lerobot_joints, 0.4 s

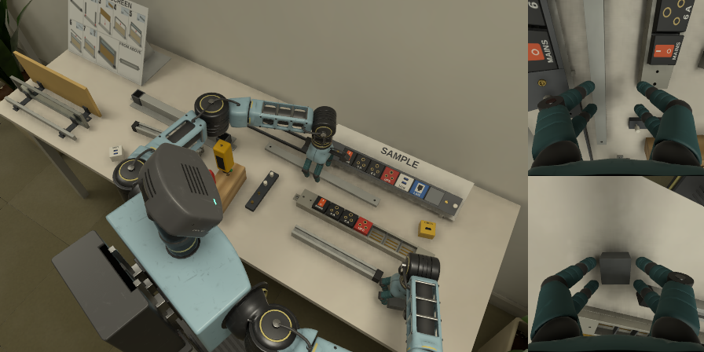R joints 77 73 -92 106 -98 77 89, 439 -347 759, 0 0 -100, -58 81 0, 51, tips 19 -33 131, 19 34 131, -19 34 131, -19 -34 131. L joints 87 18 -94 67 -90 85 -115, 558 79 812, -1 -1 -100, -96 -27 1, 55, tips 19 35 131, 19 -36 131, -19 -36 131, -19 35 131. Torso joints 590. Base. Camera -32 -372 1902, 34 42 -84, 74 -67 -3
{"right_j1.pos": 76.6, "right_j2.pos": 72.6, "right_j3.pos": -91.7, "right_j4.pos": 106.0, "right_j5.pos": -98.1, "right_j6.pos": 77.2, "right_j7.pos": 89.0, "right_grip.pos": 46, "right_thumb_x.pos": 18.9, "right_thumb_y.pos": -33.4, "right_thumb_z.pos": 130.8, "right_index_x.pos": 18.6, "right_index_y.pos": 34.1, "right_index_z.pos": 130.7, "right_middle_x.pos": -18.6, "right_middle_y.pos": 33.9, "right_middle_z.pos": 131.0, "right_ring_x.pos": -18.6, "right_ring_y.pos": -33.8, "right_ring_z.pos": 130.7, "left_j1.pos": 87.0, "left_j2.pos": 17.7, "left_j3.pos": -93.6, "left_j4.pos": 67.0, "left_j5.pos": -90.3, "left_j6.pos": 84.7, "left_j7.pos": -115.0, "left_grip.pos": 49, "left_thumb_x.pos": 18.5, "left_thumb_y.pos": 35.1, "left_thumb_z.pos": 130.9, "left_index_x.pos": 18.6, "left_index_y.pos": -35.8, "left_index_z.pos": 131.0, "left_middle_x.pos": -18.6, "left_middle_y.pos": -36.1, "left_middle_z.pos": 131.1, "left_ring_x.pos": -18.6, "left_ring_y.pos": 35.2, "left_ring_z.pos": 130.6, "t1.pos": 589.8, "forward.pos": 0.0, "left.pos": 0.0, "turn_left.pos": 0.0}

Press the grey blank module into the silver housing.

{"right_j1.pos": 76.0, "right_j2.pos": 72.3, "right_j3.pos": -92.0, "right_j4.pos": 105.6, "right_j5.pos": -98.7, "right_j6.pos": 76.4, "right_j7.pos": 89.1, "right_grip.pos": 34, "right_thumb_x.pos": 18.9, "right_thumb_y.pos": -26.1, "right_thumb_z.pos": 130.8, "right_index_x.pos": 18.6, "right_index_y.pos": 26.8, "right_index_z.pos": 130.7, "right_middle_x.pos": -18.6, "right_middle_y.pos": 26.6, "right_middle_z.pos": 131.0, "right_ring_x.pos": -18.6, "right_ring_y.pos": -27.6, "right_ring_z.pos": 130.6, "left_j1.pos": 87.0, "left_j2.pos": 17.8, "left_j3.pos": -93.6, "left_j4.pos": 67.1, "left_j5.pos": -90.3, "left_j6.pos": 84.7, "left_j7.pos": -115.0, "left_grip.pos": 49, "left_thumb_x.pos": 18.5, "left_thumb_y.pos": 35.0, "left_thumb_z.pos": 131.0, "left_index_x.pos": 18.6, "left_index_y.pos": -35.9, "left_index_z.pos": 131.0, "left_middle_x.pos": -18.6, "left_middle_y.pos": -36.2, "left_middle_z.pos": 131.1, "left_ring_x.pos": -18.6, "left_ring_y.pos": 34.9, "left_ring_z.pos": 130.7, "t1.pos": 589.9, "forward.pos": -0.2, "left.pos": 0.2, "turn_left.pos": 0.0}
